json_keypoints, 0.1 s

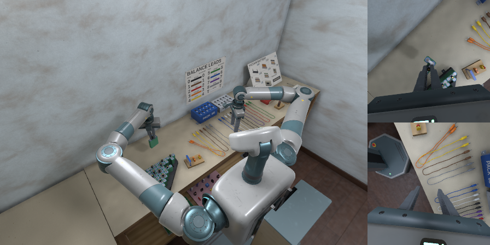R 451 -395 188, 0 0 -100, 87 -50 0, 60. L 717 69 189, 16 -9 -98, -56 -83 -1, 11. Base. Camera -139 413 1093, 61 -43 -66, -60 -80 -5
{"right": {"points": [450.9, -395.2, 307.9, 416.4, -375.2, 187.9, 485.6, -415.3, 188.0]}, "left": {"points": [697.6, 80.2, 307.4, 707.9, 56.2, 189.3, 725.1, 81.7, 189.6]}, "base": [0.0, 0.0, 0.000]}

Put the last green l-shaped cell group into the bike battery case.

{"right": {"points": [450.8, -395.2, 307.8, 416.4, -375.5, 187.7, 485.5, -415.5, 188.0]}, "left": {"points": [611.0, 81.8, 307.1, 620.1, 60.9, 188.9, 632.9, 76.3, 188.8]}, "base": [0.0, -0.1, 0.000]}
